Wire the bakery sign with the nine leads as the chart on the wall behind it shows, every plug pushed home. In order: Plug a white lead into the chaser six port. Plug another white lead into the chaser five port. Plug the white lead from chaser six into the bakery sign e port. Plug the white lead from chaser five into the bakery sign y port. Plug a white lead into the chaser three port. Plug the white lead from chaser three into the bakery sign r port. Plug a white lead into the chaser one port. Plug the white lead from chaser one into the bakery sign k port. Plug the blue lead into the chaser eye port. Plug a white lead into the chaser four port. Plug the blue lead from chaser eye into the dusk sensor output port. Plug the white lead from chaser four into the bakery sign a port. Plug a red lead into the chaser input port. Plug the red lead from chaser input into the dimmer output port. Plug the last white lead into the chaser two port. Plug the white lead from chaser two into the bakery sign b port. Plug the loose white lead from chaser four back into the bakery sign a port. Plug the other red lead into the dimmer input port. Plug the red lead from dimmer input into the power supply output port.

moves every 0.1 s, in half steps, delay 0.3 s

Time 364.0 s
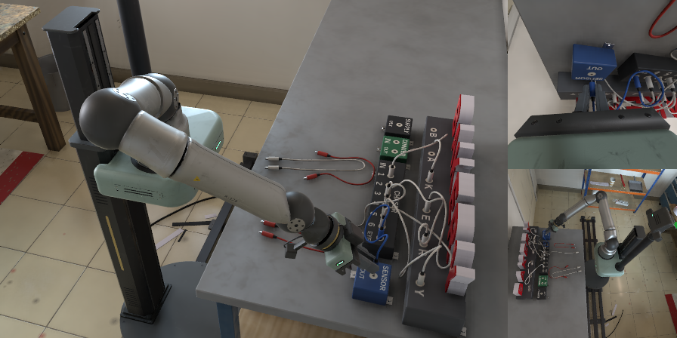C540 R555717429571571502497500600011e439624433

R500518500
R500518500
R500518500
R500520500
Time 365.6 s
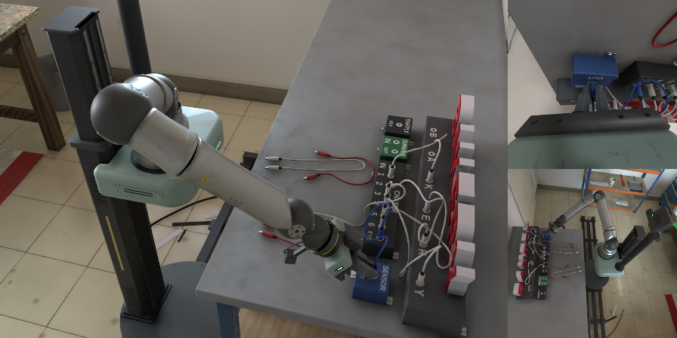C540 R555721430571571502497500600011e443623434

R494492500
R485474500501500502500e454512490
R465456500500500508500e429512491
R443442498500502515500e420494504
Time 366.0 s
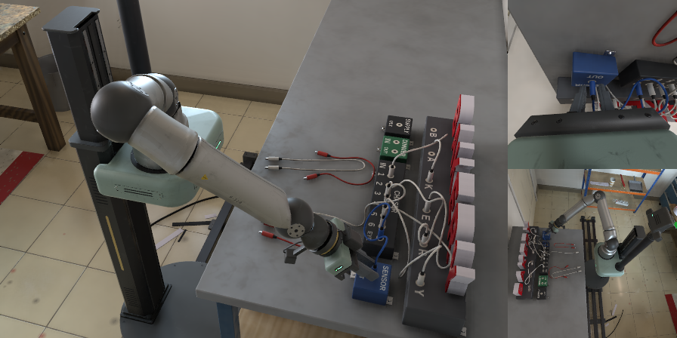C540 R555721430571570502497500600023e443622435

R438446508500502523507e442470521
R445468524501504533500e482454530
R457488537500504537500e514448533
R465500545500504537500e534452532
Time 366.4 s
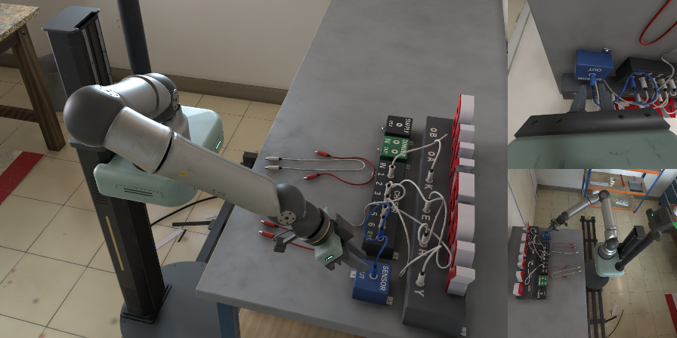C540 R547712429567574501498500600023e430622434

R470506548500504537500
R471508550501504539500
R470508548501504539500
R468508549502504537500
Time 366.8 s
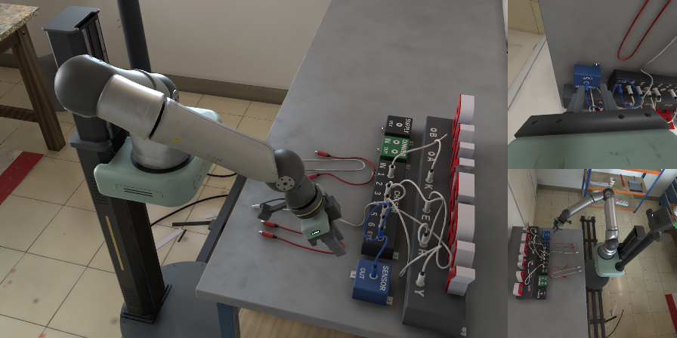C540 R537707436546589500501500600030e431612441

R468506549502504537500
R470504548502502537500e549494511
R472504548502502537500e550500506
R468504549503504539500e552502508
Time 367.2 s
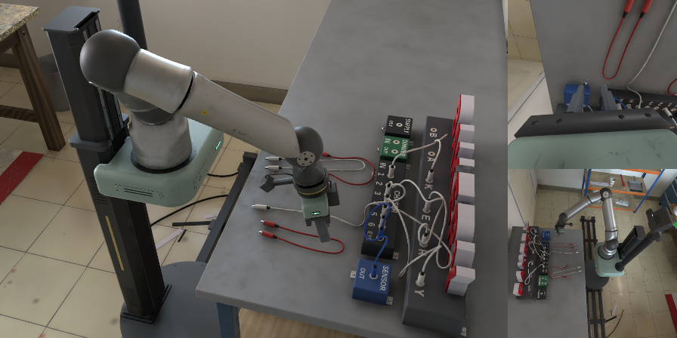C540 R530709447519598499504500600030e441605447

R469502551503504539500
R471502550502504537500
R469506551504504536500
R467512553505504538500
